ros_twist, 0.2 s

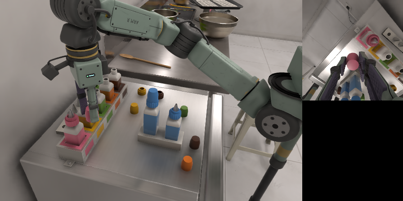R 709 191 182, -1 0 -100, 69 -72 -1, 30. Base. Camera 466 581 538, 19 -79 -58, -96 -26 5

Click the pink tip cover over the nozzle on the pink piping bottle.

twist: {linear: {x: 0.188, y: -0.031, z: 0.083}, angular: {x: 0.02, y: 0.00, z: 0.40}}
gripper: {position: 0.000}
cmd_vel: {linear: {x: 0.000, y: 0.000}, angular: {z: 0.00}}
